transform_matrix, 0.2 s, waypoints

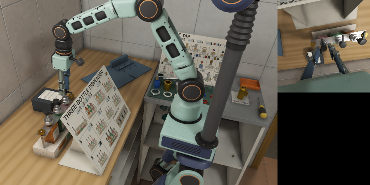R 570 98 1061, 9 2 -100, -17 99 0, 36. Base. Camera -11 902 1722, 23 -79 -57, -95 -32 7
matrix: -0.982 -0.167 0.088 0.570 -0.166 0.986 0.020 0.098 -0.090 0.005 -0.996 1.061; gripper: 0.036
base: 0.000 0.000 0.000

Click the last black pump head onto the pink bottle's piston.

matrix: -0.981 -0.172 0.088 0.568 -0.171 0.985 0.020 0.099 -0.090 0.005 -0.996 1.069
